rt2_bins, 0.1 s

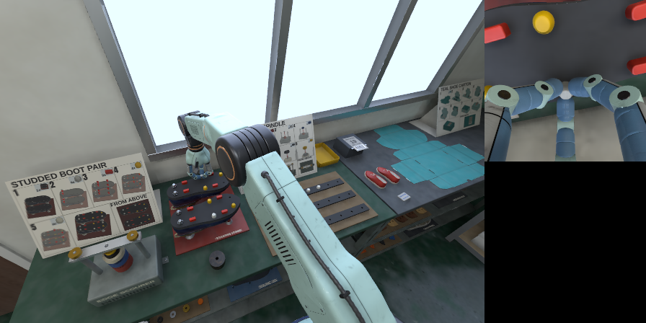R 652 135 147, 1 0 -100, 71 71 1, 8, tips 0 -11 145, 11 6 145, -11 7 145. Base. Camera 44 181 768, 69 -26 -68, -35 -94 0

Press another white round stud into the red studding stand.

0 128 128 132 128 128 128 240 128 128 128 128 128 128 128 128 128 128 128 128
